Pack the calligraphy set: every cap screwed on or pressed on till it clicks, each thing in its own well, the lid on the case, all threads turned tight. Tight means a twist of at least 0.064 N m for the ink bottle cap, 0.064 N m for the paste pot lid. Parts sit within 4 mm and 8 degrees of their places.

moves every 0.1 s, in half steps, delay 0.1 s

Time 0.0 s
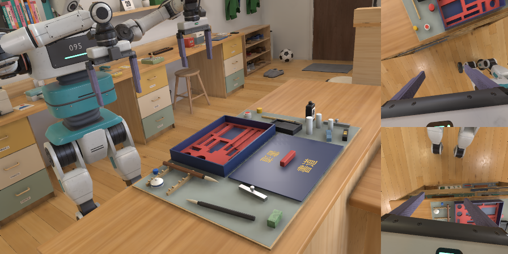C524 R432581500500600500578500562128e362527474 L497581593500600500422500437128e473528663

hold
B500500502
B502500509
B503500518
B505500527
R501500502 L501500502 B506500535
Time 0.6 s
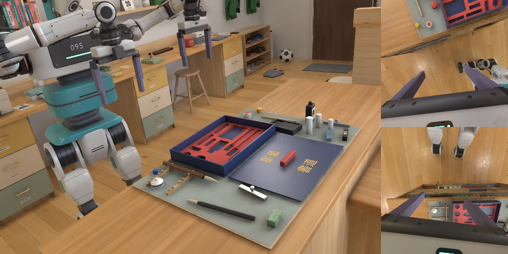C524 R435581502500600500576500565128e366527474 L497581598500600500424500435128e471528666

B508500542
B509501550
B511501557
R501500502 L500502503 B512501563
B512500568
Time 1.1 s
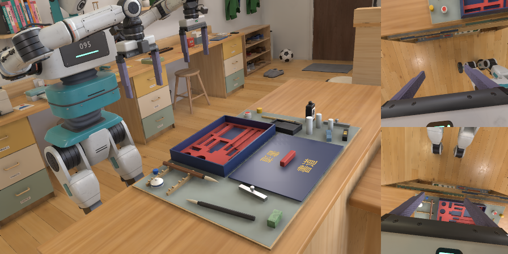C524 R453581514500600500562500578128e388527473 L496581619500600500438500422128e458528680

L498500501 B513501572
B514501576
R501500502 B514501578
B514501580
B514501581
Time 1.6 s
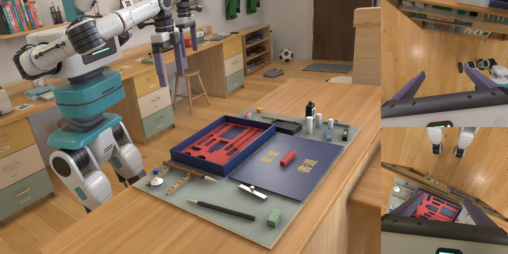C524 R475581538500600500538500593128e424527480 L486581651500600500463500407128e433527698

B515501581
B515501579
B514501577
B513501574
B512501569
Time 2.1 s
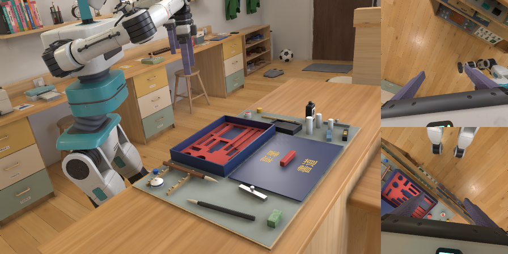C524 R490581569500600500508500600128e458527499 L466581680500600500492500400128e401527709

B512501564
B511501559
B509500553
B508500545
R500500497 B507500537
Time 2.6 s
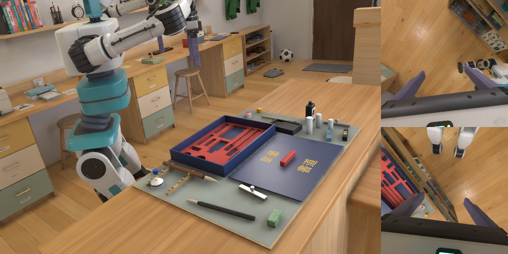C524 R494581595500600500485500599128e481527520 L446581697500600500515500401128e375527711

L502500499 B506500529
B504500521
B502500513
L502500499 B501500504
L502500499 B503500493
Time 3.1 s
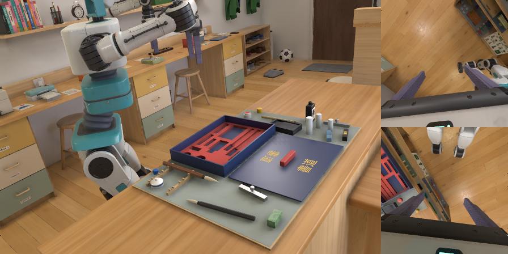C524 R494581604500600500477500597128e489527530 L437581702500600500524500403128e364528710

R502500499 B506500483
B511500473
R502500499 B515500464
L503500500 B519499455
R500500497 B522499447
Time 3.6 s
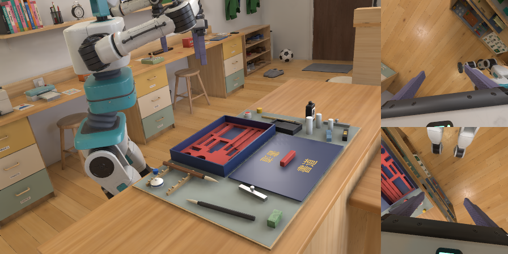C524 R502581595500600500486500599128e489527523 L455581698500600500514500401128e379528712

L503500498 B524499440
R502500499 B527498434
B529498428
B531498424
B532498422
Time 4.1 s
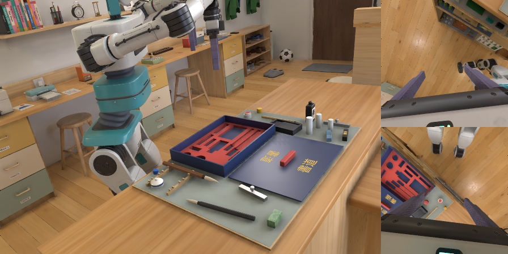C524 R517581567500600500511500599128e488527502 L498581679500600500489500401128e426528712

R499500498 B532497422
B532497422
B531498423
B530498425
B528498429
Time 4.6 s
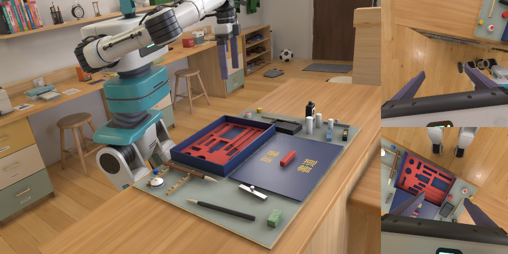C524 R526581531500600500540500592128e479527477 L541581643500600500460500408128e482528696

B526498435
B524499442
B521499449
R501500502 B517499457
L498498501 B514500466
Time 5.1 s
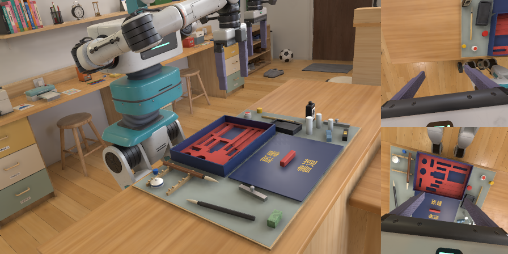C524 R526581502500600500560500580128e466527460 L565581609500600500441500420128e522528672

B510500476
R500500503 B506500486
R501500504 L500500503
hold
hold
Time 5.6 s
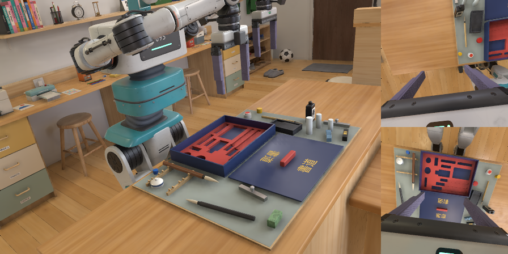C524 R525581494500600500565500576128e462527455 L570581598500600500436500423128e533528662

hold
hold
hold
L499502498
L498506497498498501500
L495512494495496504500e504518502
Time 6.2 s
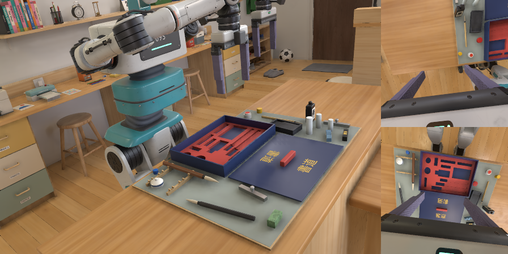C524 R525581495500600500565500576128e462527455 L570581598500600500436500423128e533528662

L493516488494494505500e508530501
L491520481492494506500e510534500
L487522475491494509500e513538498
L485524466491494509500e518540494
L483526460491494509500e522540489
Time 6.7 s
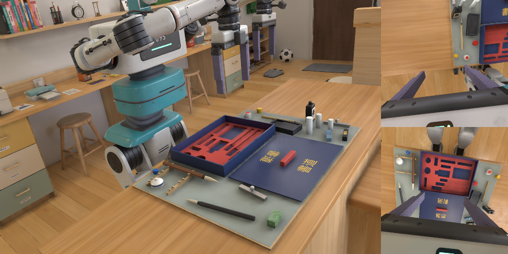C524 R525581495500600500565500576128e462527455 L568586594495600494440492420128e535535662

L480526453491496509500e525542484
L477524445491498509500e531544475
Re498500501 L475520439494500509500e535540467
L475514434495500506500e538530460
L471508427496502505500e543524454
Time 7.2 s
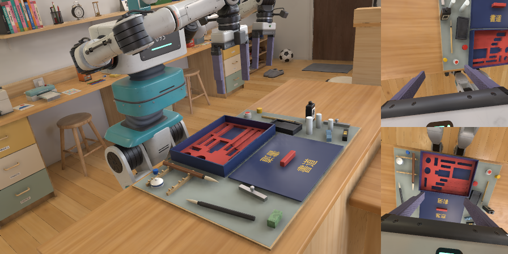C524 R525581495500600500565500576128e462527455 L563593581487598486444481419128e543547657

L471506432500506503500e542512449
L472502438503506500500e540502449
L474498444505506496500e537494449
L476496450505506494500e532486449
L479494458507506492500e529480452
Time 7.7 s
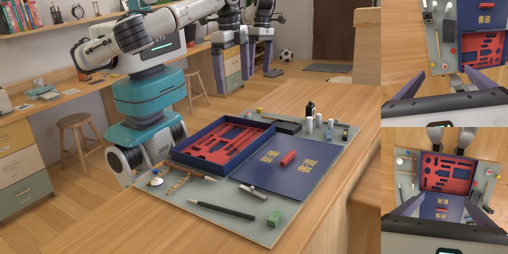C524 R525581495500600500565500576128e462527455 L555594563485598488441482422128e554549642

Re500500500 L482494466509504491500e523474454
L487494472507504490500e518472460
L492492479506502488500e512470466
L494492485507502490500e510472470
L495494489507502492500e508480474
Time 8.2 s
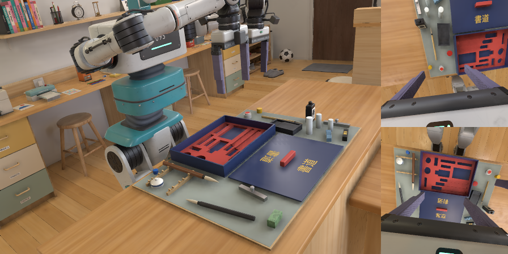C524 R525581495500600500565500576128e462527455 L551592554495600496436494423128e560542630

L499496491505500494500e505482484
L499498496502500496500e501486492
hold
hold
hold
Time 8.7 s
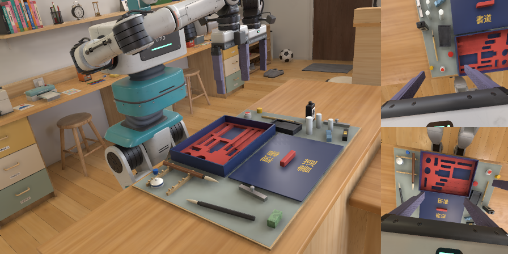C524 R525581495500600500565500576128e462527455 L550591552500600500436500423128e561538625

L498510504500500500460
L494524509500500500460
L492542516500500500460
L489560523
L486578528500500500460
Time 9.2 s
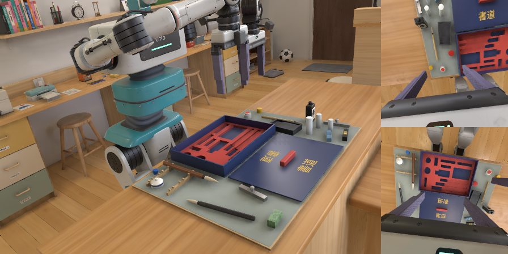C524 R525581495500600500565500576128e462527455 L549598555500600500436500424105e561540628

L482588530500500500460
L481592531500500500460
L482590530
L486580528
L488568524
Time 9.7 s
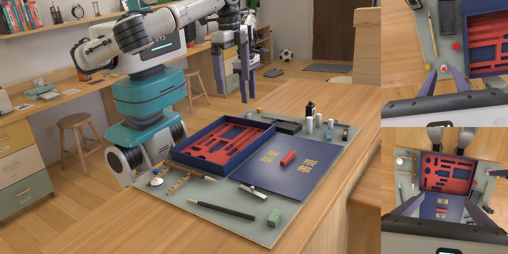C524 R525581495500600500565500576128e462527455 L544622563500600500436500424048e557549636

L492550516
L494530509e498500507
L498514504
hold
hold
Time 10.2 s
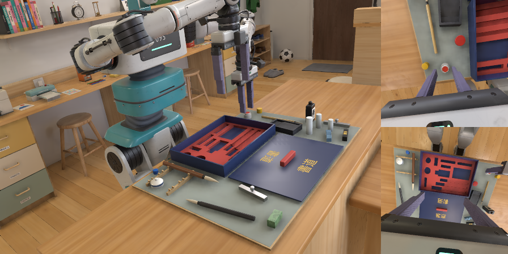C524 R525581495500600500565500576128e462527455 L542632566500600500436500424048e556551639

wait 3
L500502497
L499504496
L499506496499500498500
L500512497
L502518499
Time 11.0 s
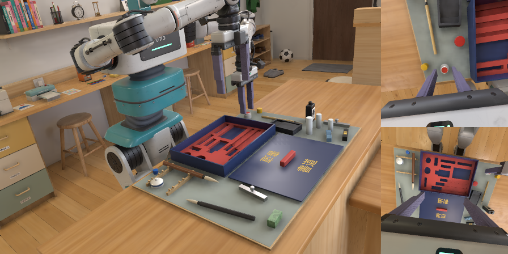C524 R525581495500600500565500576128e462527456 L542633566500600500435500424048e556552638

L500518500
L499516498
L499512498
L500508500
hold
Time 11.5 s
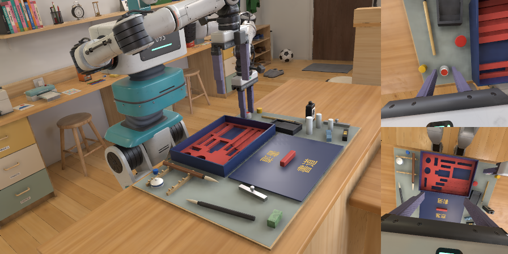C524 R525581495500600500565500576128e462527456 L542637565500600500436500423048e556553637

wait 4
L500500500500500500460
L500500500500500500460
L500500500500500500460
hold
L500500500500500500460
L500500500500500500490
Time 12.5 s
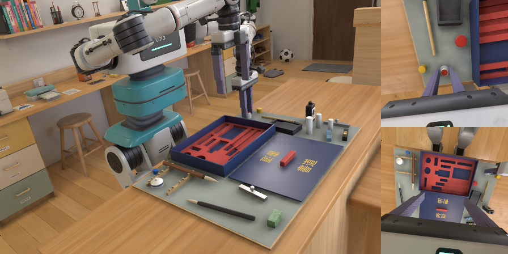C524 R525581495500600500565500576128e462527455 L542637565500600500436500424030e556553637

L500496500500500500490
L500490500500500500490
L495478494
L485466486
L474458472
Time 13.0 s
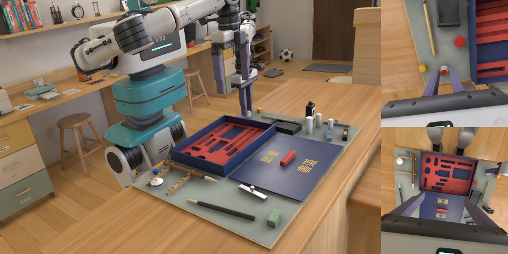C524 R525581495500600500565500576128e462527456 L542634564500600499436500423030e556553637

L460454455
L448458442
L439468433
L433482425e526498382
L431492422
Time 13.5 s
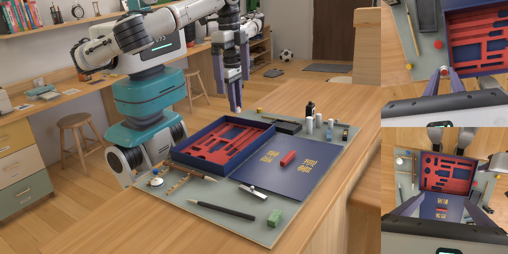C524 R525581495500600500565500576128e462527456 L528623550501600500436500424030e563552619

L431498422
L428504421
L427504420
L430504420
L430504420e464502393
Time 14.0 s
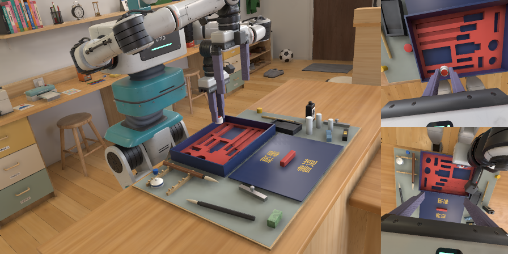C524 R525581495500600500565500576128e462527456 L509624528501600500436501423030e563554584

L428504421
L428504421
L430504420
L433506425498500501500
L438512431
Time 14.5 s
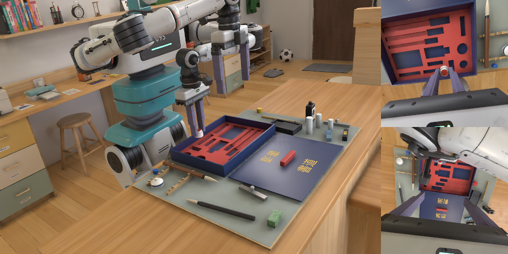C524 R525581495500600500565500576128e462527456 L489625506501600501436501423030e549556555

L450520442
L465528459
L481530477
L493526490
L500516497
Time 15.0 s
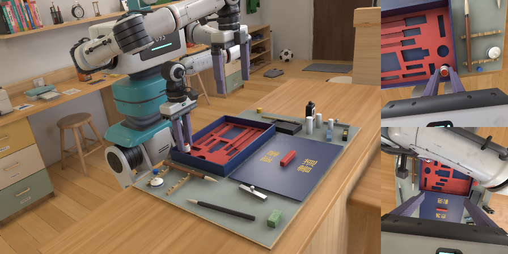C524 R525581495500600500565500576128e462527456 L479631495500600500436500423030e536560543

L500506500
hold
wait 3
L500502497
L499502496
L498504497
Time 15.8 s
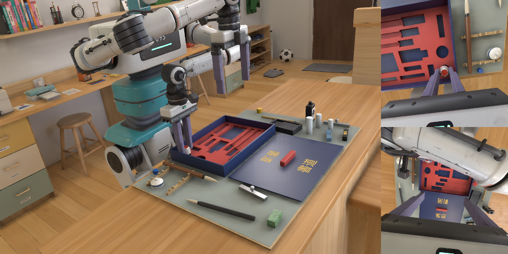C524 R525581495500600500565500576128e462527455 L479633494500600500436500423030e536561543

L499506498
L500508500
L500510500
L500510500
L500510500
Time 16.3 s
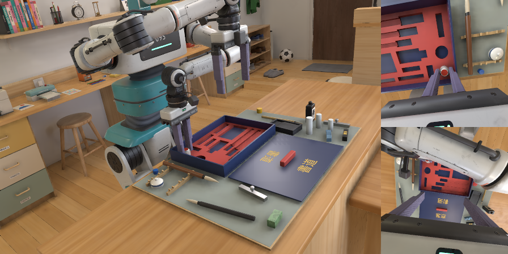C524 R525581495500600500565500576128e462527455 L478635494500600500436500423030e535562543

L500508500e499496498
L500506500
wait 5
L500502500500500500510
L500502500500500500506
hold
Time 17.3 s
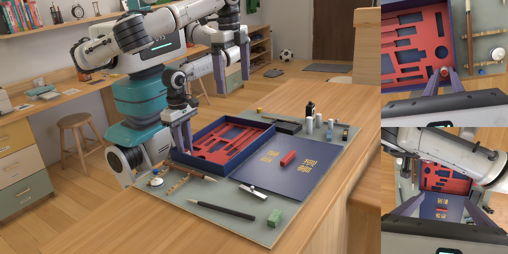C524 R525581495500600500565500576128e462527455 L478636494500600500436500423030e535562543

hold
hold
hold
R496498498500502500500 L500496500
R491498491500506500500 L500486500
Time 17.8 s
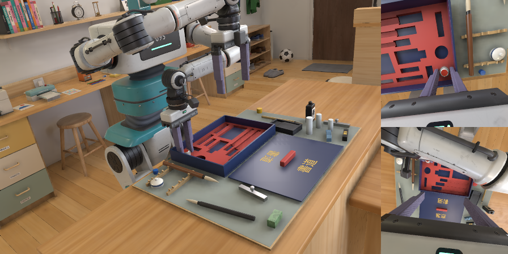C524 R525581495500600500565500576128e462527455 L478637494500600500436500423036e535562543

R481494481500512500500 L506472501
R469492471500518500500 L512460503
R457492462500524500500 L527458510
R450494455500530500500 L549464516500502500500
R446496450501532502500 L568476522
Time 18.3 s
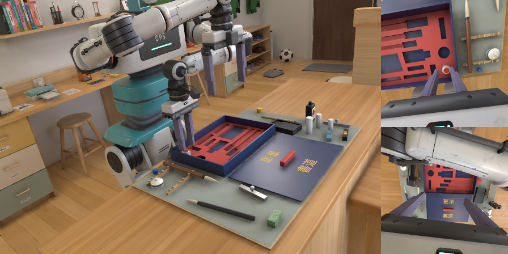C524 R518580488500600500574500567128e455526450 L482629495500600499436500423036e538558545

R445500448501532502500 L584490528503502500500
R447506452500530500500 L596498529502504499500
R455510459498526501500 L600500531
R466510468500520503500 L598500533500502500500e546486570
R476506478501514502500 L598500533500504500500
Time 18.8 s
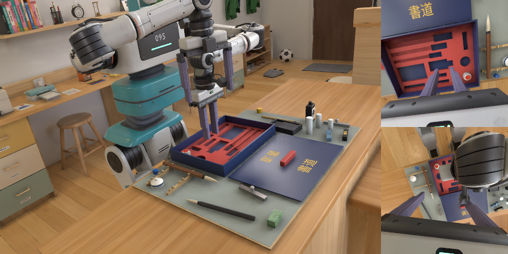C524 R504580475501600500590499543128e439528440 L505625503500600499434500425036e553556561

R486504488501508502500 L598500533502504499500
L600500531502502499500
L600500531502502499500
R500500500 L598500533500504500500
L598500533
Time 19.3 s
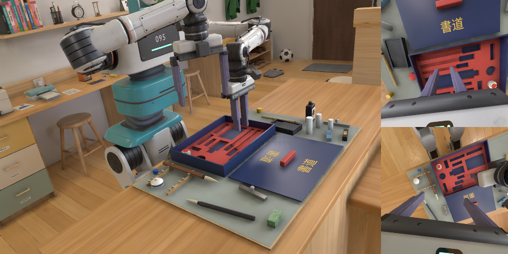C524 R500581472500600501593500536128e435529438 L532625511500600500431500427036e562554580

L598500533502502499500e510488552
L597502531502504499500
L597504531
L591510530
L583514526499502498500
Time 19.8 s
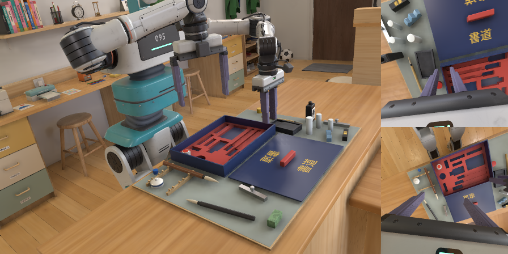C524 R500581472500600500593500536128e435529438 L559626520500600500429500430036e565552595

L567520521
L545524514502502499500
L525522507
L508514501
L500506500499500498500
